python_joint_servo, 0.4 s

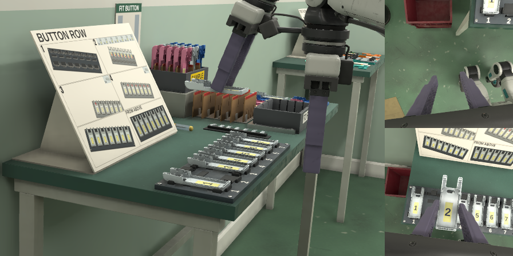R joints 118 2 -93 75 -82 94 -97, 509 28 186, 33 -7 -94, -19 -98 1, 44. L joints 140 70 -117 126 -65 97 -126, 327 297 122, 0 0 -100, 0 -100 0, 51. Torso joints 220. Base. Camera 346 1271 379, 17 -96 -22, -98 -19 6
right.servo_j([2.067, 0.039, -1.619, 1.313, -1.428, 1.642, -1.692])
right.gripper.move(0.044)
left.servo_j([2.435, 1.214, -2.034, 2.193, -1.134, 1.702, -2.200])
left.gripper.move(0.051)
torso.move(0.220)
base.move(0.000, 0.000, 0.000)

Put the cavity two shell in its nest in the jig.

right.servo_j([1.988, -0.119, -1.664, 1.227, -1.483, 1.565, -1.630])
right.gripper.move(0.038)
left.servo_j([2.436, 1.214, -2.033, 2.191, -1.132, 1.702, -2.201])
